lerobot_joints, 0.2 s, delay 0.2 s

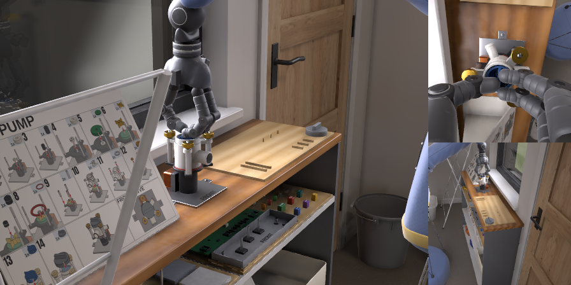R joints 123 -1 -107 100 -70 27 8, 639 209 1003, 4 -3 -100, -100 -5 -3, 0, tips 0 -12 159, 15 8 160, -15 8 160. Torso joints 579. Camera -175 1274 1427, 54 -78 -32, -82 -57 0
{"j1.pos": 122.6, "j2.pos": -0.6, "j3.pos": -106.8, "j4.pos": 100.3, "j5.pos": -69.8, "j6.pos": 27.2, "j7.pos": 7.8, "grip.pos": 0, "thumb_x.pos": 0.0, "thumb_y.pos": -11.6, "thumb_z.pos": 159.1, "index_x.pos": 15.2, "index_y.pos": 7.8, "index_z.pos": 160.1, "middle_x.pos": -15.2, "middle_y.pos": 7.8, "middle_z.pos": 160.1, "t1.pos": 579.1}

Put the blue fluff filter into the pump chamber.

{"j1.pos": 122.3, "j2.pos": -0.6, "j3.pos": -106.8, "j4.pos": 100.4, "j5.pos": -69.7, "j6.pos": 26.8, "j7.pos": 8.0, "grip.pos": 0, "thumb_x.pos": 0.0, "thumb_y.pos": -7.7, "thumb_z.pos": 156.7, "index_x.pos": 15.2, "index_y.pos": 5.6, "index_z.pos": 158.7, "middle_x.pos": -15.2, "middle_y.pos": 5.5, "middle_z.pos": 158.7, "t1.pos": 579.1}
